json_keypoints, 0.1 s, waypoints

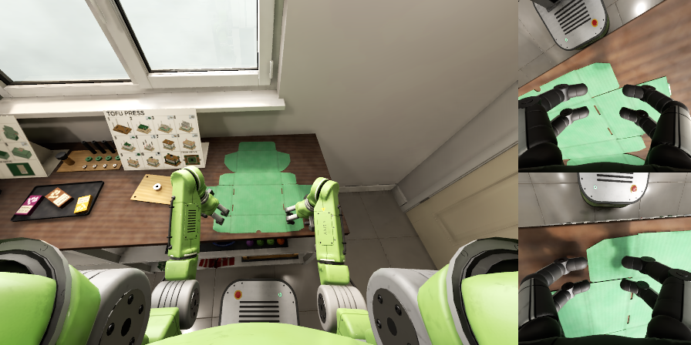R 397 -169 11, 0 17 -98, -2 98 17, 43, tips 18 -29 131, 18 30 130, -18 30 130, -18 -29 130. L 392 180 68, -3 -13 -99, 43 90 -13, 44, tips 18 30 131, 18 -30 130, -18 -30 130, -18 30 130. Base. Head 0 54. Camera 105 0 765, 59 0 -81, 0 -100 0
{"right": {"points": [396.7, -189.9, 129.3, 397.1, -200.2, 5.6, 396.0, -138.0, 16.6], "thumb": [18.4, -29.4, 130.7], "index": [18.4, 29.7, 130.2], "middle": [-18.4, 29.7, 130.2], "ring": [-18.4, -29.1, 130.1]}, "left": {"points": [395.2, 195.2, 186.6, 405.7, 208.4, 63.6, 378.4, 151.3, 71.7], "thumb": [18.4, 30.0, 130.7], "index": [18.4, -29.9, 130.4], "middle": [-18.4, -29.9, 130.4], "ring": [-18.4, 29.9, 130.4]}, "base": [0.0, 0.0, 0.000], "head": [-0.001, 0.943]}

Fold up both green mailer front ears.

{"right": {"points": [396.6, -190.3, 129.6, 397.0, -200.8, 5.9, 395.9, -138.2, 17.0], "thumb": [18.4, -30.0, 130.1], "index": [18.4, 30.0, 130.2], "middle": [-18.4, 30.0, 130.2], "ring": [-18.4, -29.1, 130.5]}, "left": {"points": [391.3, 199.1, 171.3, 395.0, 211.3, 47.8, 385.5, 149.0, 57.8], "thumb": [18.4, 29.3, 130.4], "index": [18.4, -29.2, 131.0], "middle": [-18.4, -29.2, 131.0], "ring": [-18.4, 29.2, 130.9]}, "base": [0.0, 0.4, 0.000], "head": [-0.017, 0.939]}
